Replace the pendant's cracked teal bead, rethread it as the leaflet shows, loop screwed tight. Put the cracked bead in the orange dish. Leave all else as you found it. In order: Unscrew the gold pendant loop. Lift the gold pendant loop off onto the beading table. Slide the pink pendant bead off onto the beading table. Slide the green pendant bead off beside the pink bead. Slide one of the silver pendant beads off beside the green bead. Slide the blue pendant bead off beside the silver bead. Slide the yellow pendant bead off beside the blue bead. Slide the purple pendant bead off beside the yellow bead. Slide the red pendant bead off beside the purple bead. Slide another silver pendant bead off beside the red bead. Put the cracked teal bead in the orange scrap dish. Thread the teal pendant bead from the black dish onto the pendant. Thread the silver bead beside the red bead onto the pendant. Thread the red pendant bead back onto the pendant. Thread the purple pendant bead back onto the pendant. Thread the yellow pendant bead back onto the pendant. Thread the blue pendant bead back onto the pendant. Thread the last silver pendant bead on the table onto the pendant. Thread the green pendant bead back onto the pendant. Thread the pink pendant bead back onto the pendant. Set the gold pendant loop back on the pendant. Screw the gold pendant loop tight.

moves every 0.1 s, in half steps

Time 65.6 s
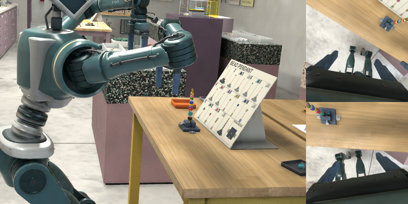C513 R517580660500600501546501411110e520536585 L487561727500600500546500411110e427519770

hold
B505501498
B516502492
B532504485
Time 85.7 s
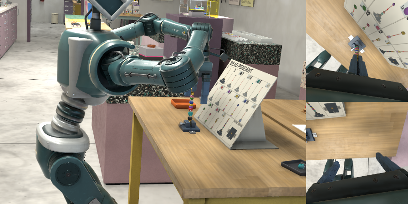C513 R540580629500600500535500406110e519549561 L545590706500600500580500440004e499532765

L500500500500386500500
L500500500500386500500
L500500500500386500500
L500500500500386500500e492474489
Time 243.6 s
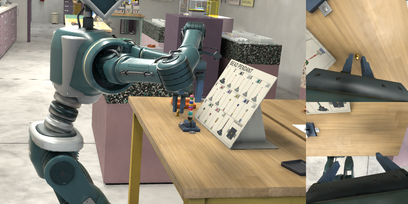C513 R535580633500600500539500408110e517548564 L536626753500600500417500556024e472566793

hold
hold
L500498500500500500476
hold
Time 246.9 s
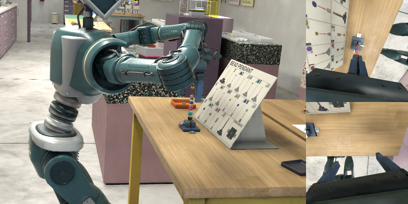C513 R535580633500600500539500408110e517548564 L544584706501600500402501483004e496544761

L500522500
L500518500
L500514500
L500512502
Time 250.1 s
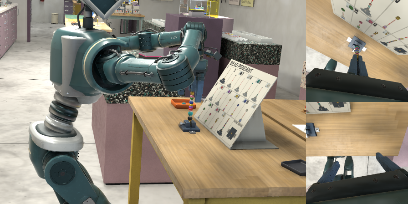C513 R535580633500600500539500408110e517548564 L544590706500600500541500409004e497551761

L502502500500610500500e496480503
L502502500500610500500
L500502500500612500500
L500502500500604500500
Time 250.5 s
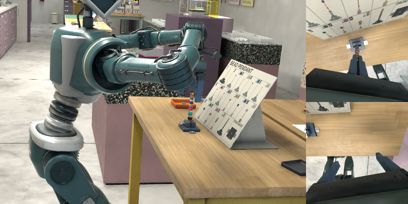C513 R535580633500600500539500408110e517548564 L544590706500600500464500407004e496548761

L500496500500568500500
L500492500
L500490500
hold
hold
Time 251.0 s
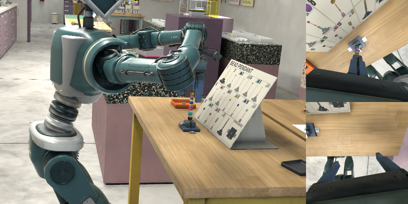C513 R535580633500600500539500408110e517548564 L544590706500600500438500421004e496549761

L500494500
L500498500500500500518
L500500500
hold
hold
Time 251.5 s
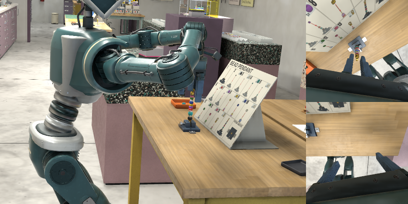C513 R535580633500600500539500408110e517548564 L545589706500600500438500421022e496548761

L500502500500492500500
L500502500500454500500
L500502500500414500500
L500500500500392500500
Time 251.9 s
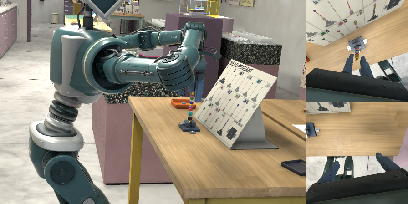C513 R535580633500600500539500408110e517548564 L545590706500600500465500406022e496548761

L500500500500384500500
L500500500500386500500
L500500500500386500500
L500498500500384500500
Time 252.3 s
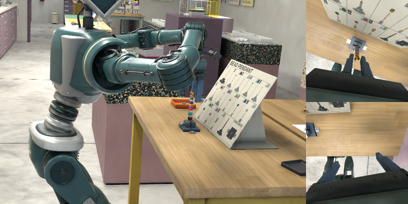C513 R535580633500600500539500408110e517548564 L545590706500600500544500410022e496547761

L500500500500384500500
L500500500500384500500
L500500500498386500500
L500500500498386500500
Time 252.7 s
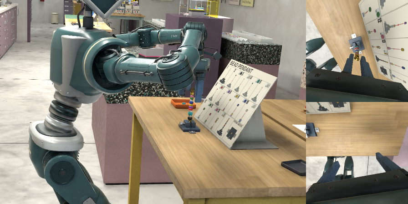C513 R535580633500600500539500408110e517548564 L545590706500600500596500472022e496546762

L500500500500386500500
L500500500500386500500
L500500500500384500500
L500500500500386502500
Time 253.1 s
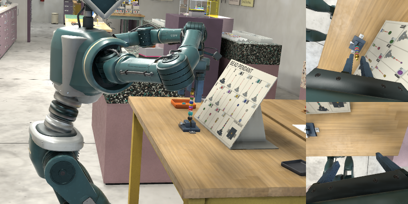C513 R535580633500600500539500408110e517548564 L545590706500600500586500552022e496545762

L500500500500386502500
L500500500500386500500
L500500500500386500500
L500500500500384500500
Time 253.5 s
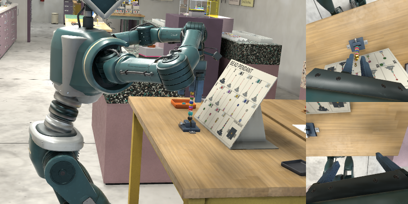C513 R535580633500600500539500408110e517548564 L545590706500600500521500598022e495543762

L500500500500384500500
L500500500502386500500
L500500500500386502500
L500500500500386502500
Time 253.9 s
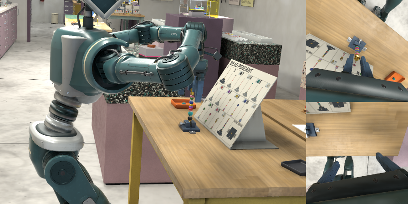C513 R535580633500600500539500408110e517548564 L545590706500600500442500582022e495541761

L500500500500386500500
L500498500502384500500
L500500500500386500500e496480499
L500500500500386500500
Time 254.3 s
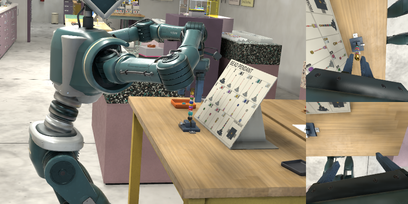C513 R535580633500600500539500408110e517548564 L545590706500600500401500513022e494538761

L500500500500394500500
L500500500500430500500
L500500500500472500500
hold
